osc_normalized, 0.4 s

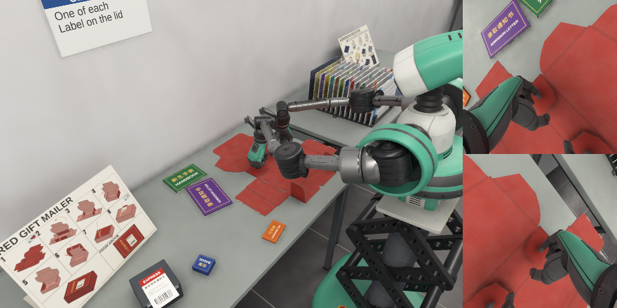R 600 -39 38, -11 50 -86, 15 -85 -51, 26, tips 15 18 124, 15 74 125, 6 43 74, -10 40 66, -21 40 59. L 601 78 37, -8 -49 -87, -15 -86 49, 25, tips 15 -19 124, 15 -74 125, 6 -43 75, -10 -40 67, -21 -39 60. Base. Camera -134 970 930, 58 -56 -59, -72 -69 -6

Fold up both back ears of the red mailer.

[0.001, 0.001, -0.013, 0.013, 0.005, 0.001, 0.47, 0.000, 0.000, 0.000, 0.000, 0.000, 0.000, 0.000, 0.000, 0.000, 0.000, 0.000, 0.000, 0.000, 0.000, 0.000, -0.001, 0.002, -0.009, -0.007, -0.001, -0.003, 0.48, 0.000, 0.000, 0.000, 0.000, -0.008, -0.001, 0.000, 0.000, 0.000, 0.000, 0.000, 0.000, 0.000, 0.000, 0.000, 0.000, 0.000, 0.000]
